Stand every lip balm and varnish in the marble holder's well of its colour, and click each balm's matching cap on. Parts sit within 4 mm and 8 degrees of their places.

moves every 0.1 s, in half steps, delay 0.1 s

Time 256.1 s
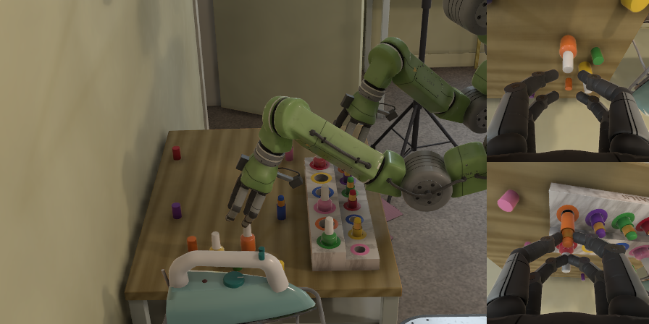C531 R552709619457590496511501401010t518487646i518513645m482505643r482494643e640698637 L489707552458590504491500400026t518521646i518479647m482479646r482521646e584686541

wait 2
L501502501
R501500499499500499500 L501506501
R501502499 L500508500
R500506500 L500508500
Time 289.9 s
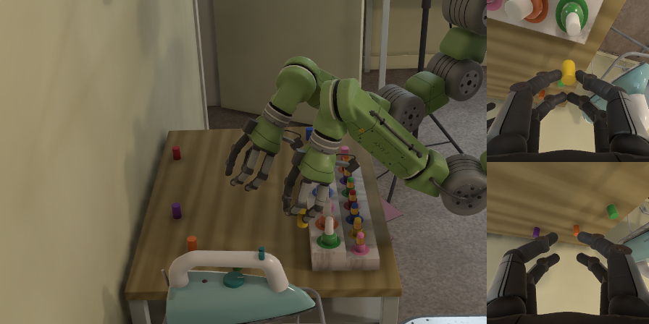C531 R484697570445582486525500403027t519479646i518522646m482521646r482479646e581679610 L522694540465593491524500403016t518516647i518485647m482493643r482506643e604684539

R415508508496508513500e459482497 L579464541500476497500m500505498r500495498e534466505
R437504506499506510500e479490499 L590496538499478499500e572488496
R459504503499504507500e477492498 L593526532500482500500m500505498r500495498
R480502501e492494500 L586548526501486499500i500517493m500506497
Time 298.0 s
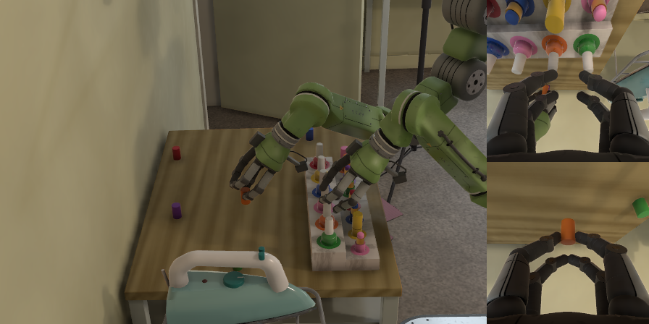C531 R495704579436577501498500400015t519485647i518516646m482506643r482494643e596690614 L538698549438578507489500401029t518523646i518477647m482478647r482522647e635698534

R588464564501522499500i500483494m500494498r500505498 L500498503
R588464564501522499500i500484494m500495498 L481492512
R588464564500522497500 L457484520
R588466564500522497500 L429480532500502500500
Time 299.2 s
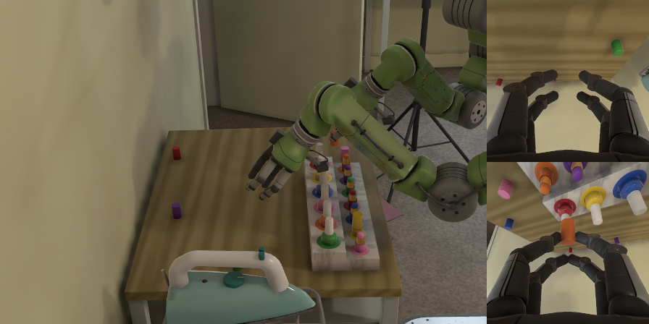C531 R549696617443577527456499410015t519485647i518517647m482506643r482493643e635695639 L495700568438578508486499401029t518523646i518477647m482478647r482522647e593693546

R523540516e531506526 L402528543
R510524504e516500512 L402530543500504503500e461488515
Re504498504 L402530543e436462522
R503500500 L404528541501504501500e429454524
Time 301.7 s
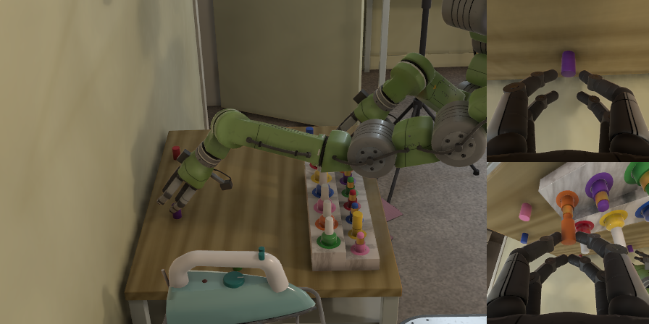C531 R553705621445578530453500412016t519485646i518517647m482506644r482493643e640697643 L448721588438577512481500402029t518523646i518477647m482478647r482522647e561675557

R501532499 L501508499
R503520500i500484494
Rm500495498r500505498
Rt500511496i500484494
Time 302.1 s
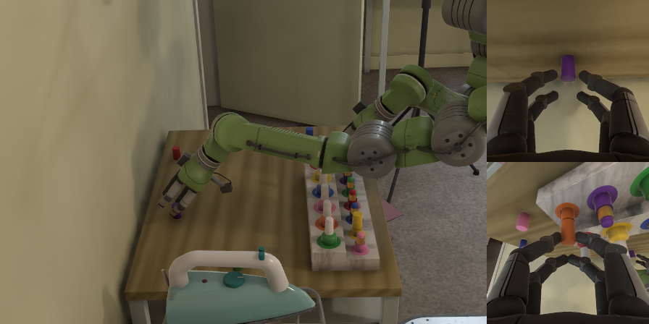C531 R553710621444577530453500412015t519485646i518517647m482506643r482493643e641699644 L448722588438577512481500402029t518523646i518477647m482478647r482522647e561675557

hold
Rt500508497i500488496m500496499r500504499 Lt500498500i500503500m500503500r500497500
Rt500503499i500496499m500499500r500501500 L503500500t500495500i500505500m500505500r500495500
R501504499t500499500i500501500m500501500r500499500 L503502500i500505500m500505500
Rt500499500i500501500m500501500r500499500 Lt500495500i500505500m500505500r500495500
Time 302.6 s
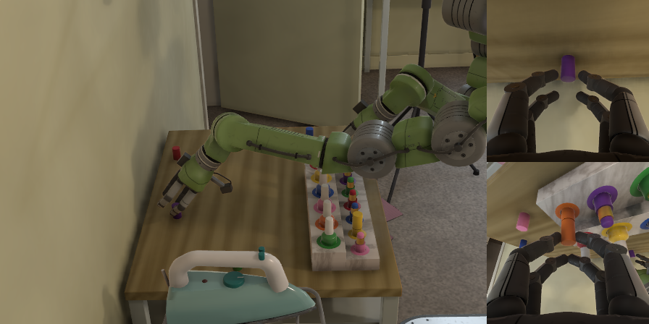C531 R553710621444578530453500412017t518485647i518517647m482506644r482493644e641699644 L448722588438577512481500402023t518520646i518480647m482481647r482519647e561675557

Rt500498500i500502500m500502500r500498500 Lt500495500i500505500m500505500r500495500
Rt500498500i500502500m500503500r500497500 Lt500495500
Rt500494500i500506500m500508501r500492501 Lt500496499i500507498m500506498r500495498
Ri500505500m500511502r500490502 Lt500492496i500514494m500511495r500489495
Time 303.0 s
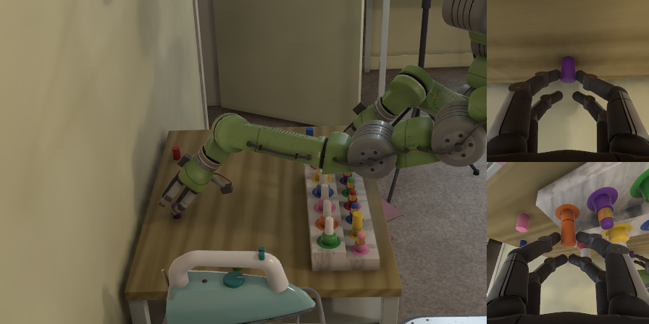C531 R553711621444578530453500412021t518482647i518520647m482509644r482490644e641699644 L448722588438577512481500402018t518516647i518483647m482486647r482514647e561675557

R501496499i500502500m500511502r500490502 Lt500489495i500519492m500515493r500485493
R503480500m500508502r500492502 Lt500489495i500518492r500488495
R500462503m500505501 L504496498t500487495i500519492m500509496r500491496
R491448522 L516482501500502500500
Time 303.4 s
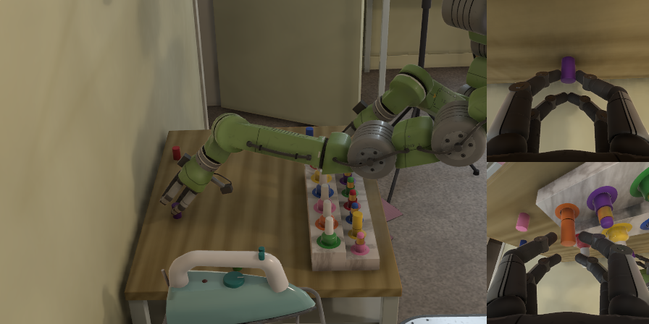C531 R553708621444578530453500412029t518478647i518523647m482520646r482480646e640698643 L448722588438577512481500402015t518516646i518484646m482494643r482506643e561675557

R479444543 L531466505500504500500
R470460565m500501500r500499500 L560456509500510500500
R463482578 L584454516500514500500
R459496585 L598456518500516500500
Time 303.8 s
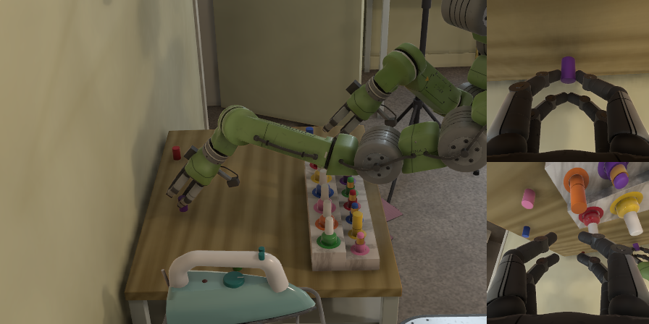C531 R548699631445578529453500412029t518478647i518523647m482522646r482478646e639697638 L457716589438577515477500403015t518516646i518484646m482494643r482506643e570682555

R456498585501502501500 L601456518500516500500
R456498585 L601460518499516499500
R456496585 L600460519500516497500
R458498586 L601460518500516497500
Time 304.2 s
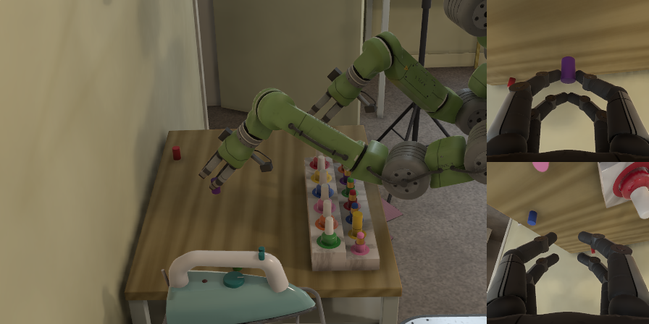C531 R539699649445578530452500412029t518478647i518523647m482522646r482478646e632699635 L478707593440577521466499406015t518516646i518484646m482494643r482506643e583689553

R458498586 L601460518501518499500
R462498588 L601460518500518500500
R472496589 L602460519499518499500
R492498591 L601460518499516499500
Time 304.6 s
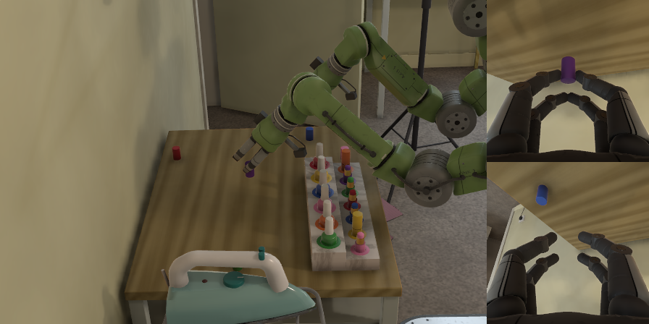C531 R530699667445578530452500412029t518478647i518523647m482522646r482478646e622699637 L498699597443577528455499411015t518516646i518484646m482494643r482506643e595692551

R513498592 L601460518500516497500
R527498591e496492516 L602462519501518499500
R534496589501500499500 L602466519500518500500
R535496588 L605474519499518499500
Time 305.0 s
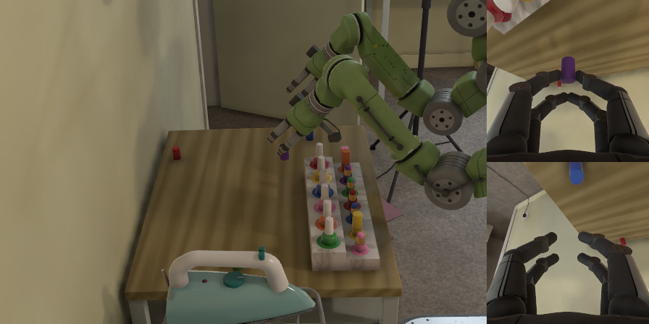C531 R533698687445578530452500412029t518478647i518523647m482522646r482478646e620698640 L519691601447577535445500417015t518516646i518484646m482494643r482506643e605692549

R537498589 L608486519500518497500
R535498588500502500500 L605504519500518497500
R535496588 L600526517499516499500
R532496580 L585548514500514500500
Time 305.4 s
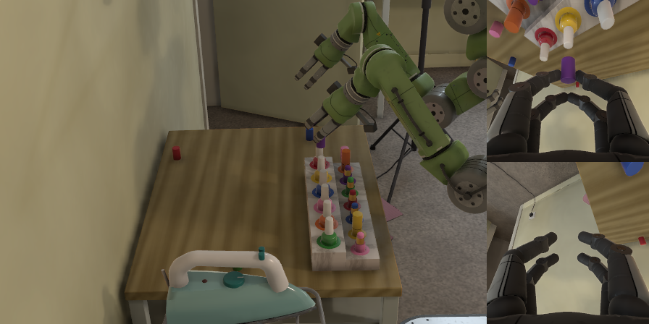C531 R540698706445578529452500412029t518478647i518523647m482522646r482478646e618697646 L541689606452577541435499424015t518516646i518484646m482494643r482506643e617694544

R531496570 L567562511501512499500
R523498552 L540558504
R515498533 L518544501
R508498515 L506524500
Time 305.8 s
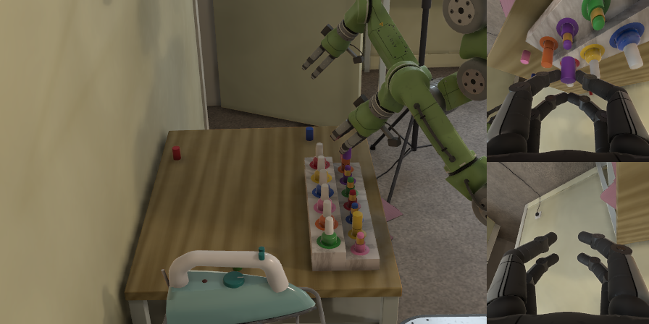C531 R545698719445578530452500412029t518478647i518523647m482522646r482478646e617696652 L553701608454577544430500428015t518516646i518484646m482494643r482506643e625699537

L501506499500502500500
hold
hold
hold
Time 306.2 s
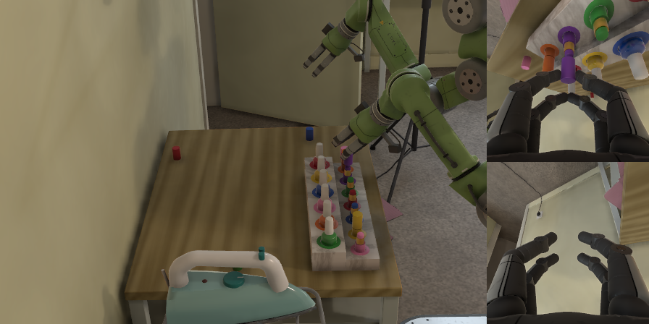C531 R546698721445578530452500412029t518478647i518523647m482522646r482478646e617695652 L553703608455578544430500429015t518516646i518484646m482494643r482506643e625700536

hold
L503500497
R501496496 L501500496
hold
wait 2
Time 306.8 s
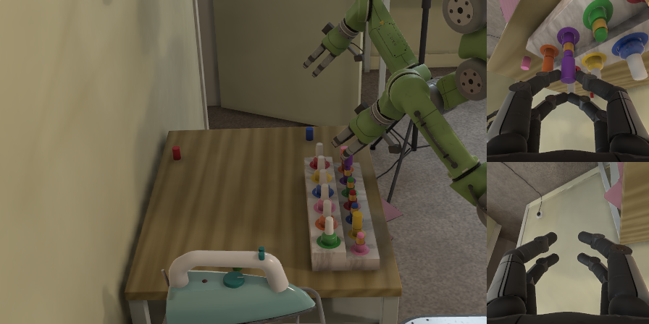C531 R546698720445578530452500412029t518478647i518523647m482522646r482478646e617695652 L553703608455578544430500429015t518516646i518484646m482494643r482506643e626700536

L501500499
L501504499
L501516499
L501528499
L501532499
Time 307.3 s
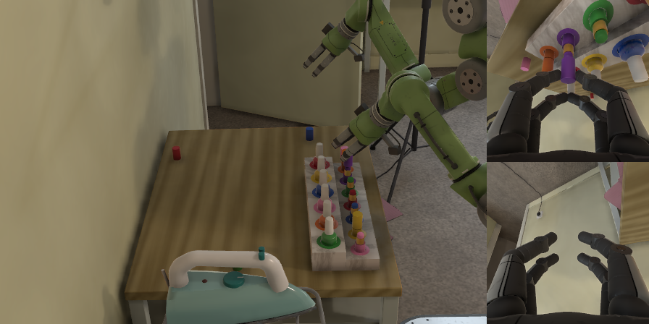C531 R546698720445578530452500412029t518478647i518523647m482522646r482478646e617695652 L553705608455578544430500429015t518516646i518484646m482494643r482506643e627701535

L501532499
L501520499
hold
L503502497
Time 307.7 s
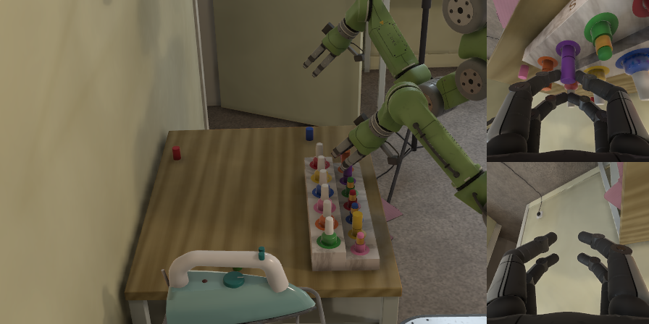C531 R546698720445578530452500412029t518478647i518523647m482522646r482478646e617695652 L553710608455577544430500429015t518516646i518484646m482494643r482506643e628702534

hold
Lt500490496i500514495m500507497r500493497
L501500499t500497499i500505499m500502499r500498499
Lt500501500i500499500m500499500r500501500
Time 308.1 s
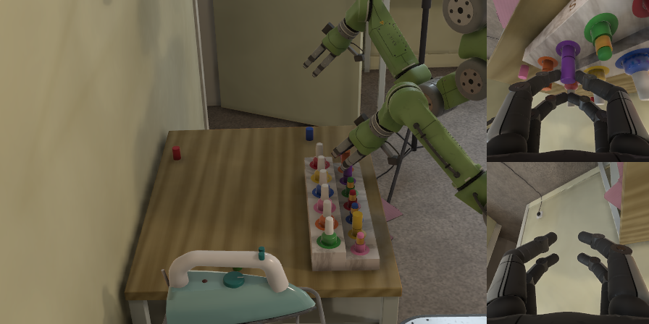C531 R546698720445578530452500412029t518478647i518523647m482522646r482478646e617695652 L553710608455577544430500429016t518516646i518484646m482494643r482506643e628702534

L501498499t500501500i500499500m500499500r500501500
Lt500502500i500498500m500498500r500502500
Lt500502500i500498500m500498500r500502500
Lt500506500i500495500m500492501r500508501
Lm500489502r500511502
